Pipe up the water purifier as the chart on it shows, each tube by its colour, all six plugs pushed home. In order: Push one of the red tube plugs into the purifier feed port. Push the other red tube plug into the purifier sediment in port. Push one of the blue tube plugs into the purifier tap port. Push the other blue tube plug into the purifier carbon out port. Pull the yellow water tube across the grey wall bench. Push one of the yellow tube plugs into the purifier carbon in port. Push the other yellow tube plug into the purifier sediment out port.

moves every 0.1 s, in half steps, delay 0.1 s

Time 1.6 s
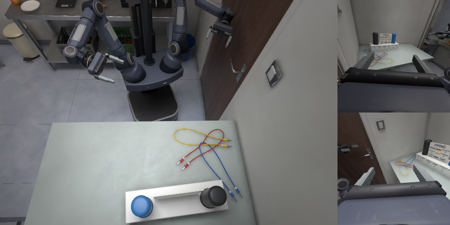C562 R443690407595518474472508404110e401672499 L572694468459507409409495540110e526674553

hold
B503497498
B512490492
B524481484
B534472477
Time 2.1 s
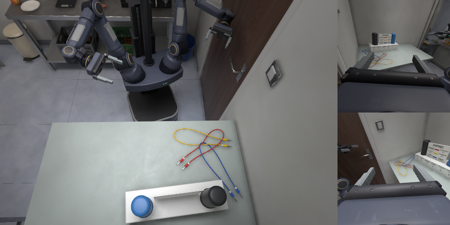C562 R439690403594518472470508405110e398672495 L569694461457507410410495542110e525674546

B541465472
B544462470
B544462470
B542464471
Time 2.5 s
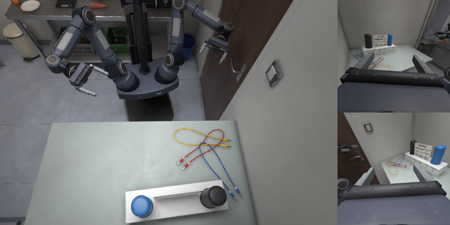C562 R421690383591518464462508408110e388672479 L555694430450507414414495550110e519674519

B535470476
B526478482
B515488490
hold
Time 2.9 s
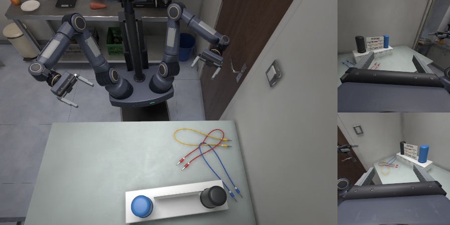C562 R408690371589518459457509410110e382672469 L545694411445507417416495555110e514674503

hold
hold
hold
hold
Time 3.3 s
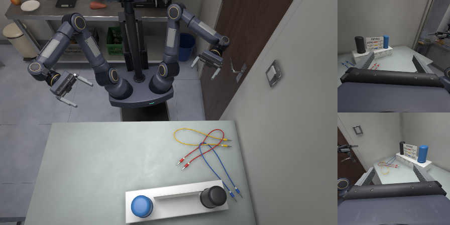C562 R408690372589518459457508410110e382672469 L546694411445507417416495555110e514674502

hold
hold
L498514473512502493494
L496530446523504484487
L494538431528506481500
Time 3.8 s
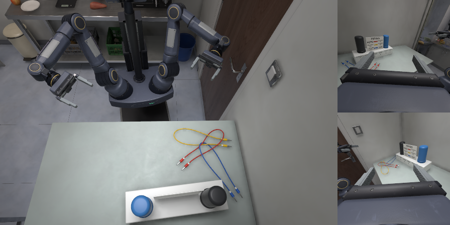C562 R408690372589518459457508410110e382672469 L545696408445514418417495555110e516672499

L495540429529506478480
L496540426529506478500
L496542423529506478492
L496544419529506478500
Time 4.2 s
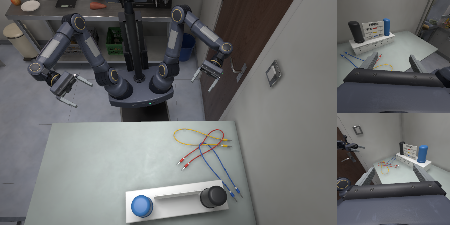C562 R408690372589518459457508410110e382672469 L544705392445539426419496558083e524670489

L494544415529506478491
L495544413525506480500
L496546407523506480491
L497544409518506483500
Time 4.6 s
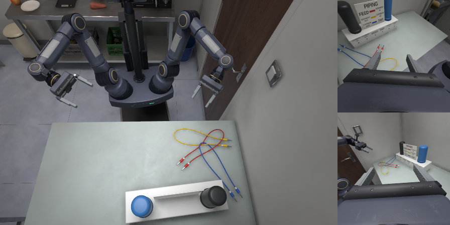C562 R408690372589518459457508410110e382672469 L543713376449559437421496561073e531669478

L494544408515506486491
L493544406512506488500
L493540406507506491491
L495540405502506496500
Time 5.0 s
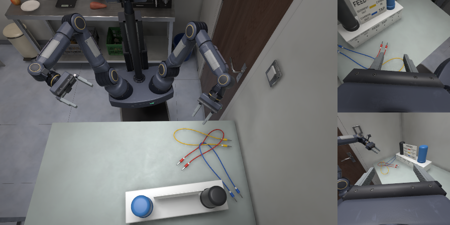C562 R408690372589518459457508410110e382672469 L542723356453571448424497565055e539671458

L493540406497506499492
L493544406494504501500
L493548409491504505495
L494560422491504508500
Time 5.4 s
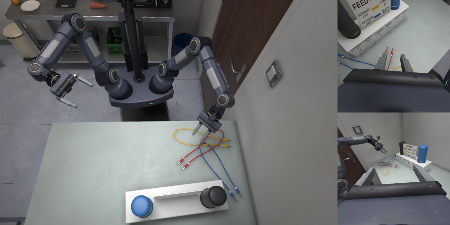C562 R408690371589518459457508410110e382672469 L540733333451571449427498568033e545680434

L496576438488504507500
L495588461488504507500
L497598479489504509500
L499600491489504509500
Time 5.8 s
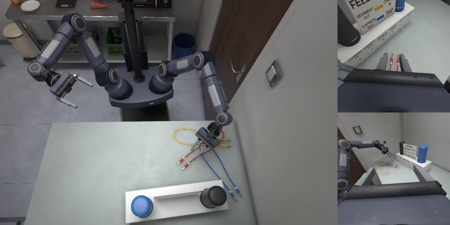C562 R408690372589518459457508410110e382672469 L538750321445564447430499571033e551690423

L501596497491502508500
L499580503494502506500
L499558503495502503500
L499530503497500502500
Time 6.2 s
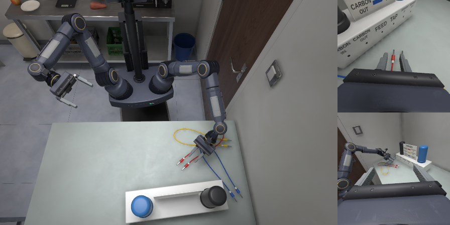C562 R409690371589518459457508410110e382672469 L538769320441558445431499573033e557698420

hold
hold
hold
hold
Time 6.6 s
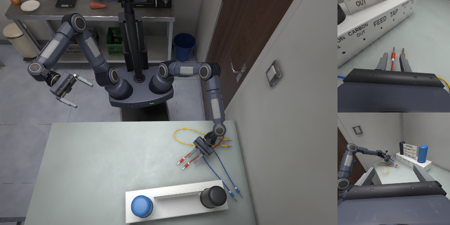C562 R408690372589518459457508410110e382672469 L538772320440557444431500573033e558699419

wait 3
L489520493500504500500
L479542484500506500500
L473550479
L476542479
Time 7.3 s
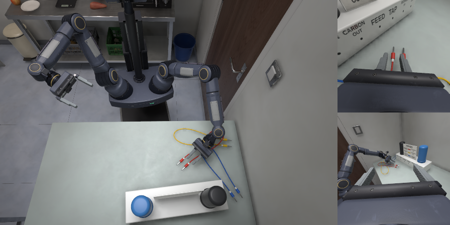C562 R408690372589518459457508410110e382672469 L536776319439558446433500574033e558702416

L483534487
L491526493
L499514498
hold
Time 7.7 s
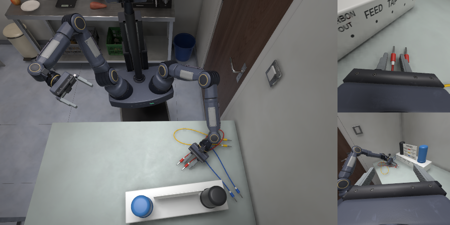C562 R408690372589518459457508410110e382672469 L532784315439558446433500575033e558707412

hold
L499498503500502500467
hold
hold
